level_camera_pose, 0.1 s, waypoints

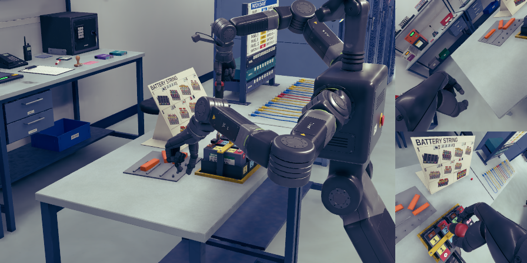R 83 484 1985, -4 95 -31, 12 31 94, 34, tips 15 22 124, 24 69 125, 7 73 125, -10 43 56, -22 42 51. L -37 591 1451, 0 100 0, 81 0 -58, 6, tips 16 -32 124, 16 -62 126, 6 -43 74, -10 -40 66, -22 -39 59. Base. Camera 792, 0 31 95, 100 0 0
R521621746496595469512531594034t500500500i500500500m500500500r500500500l500500500 L491648613500600500581500442006t500500500i500500500m500500500r500500500l500500500 B500500500

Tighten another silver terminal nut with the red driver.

R521621746505595469485531594036i500501500l501499501 L491648613500600500581500442005l500500499
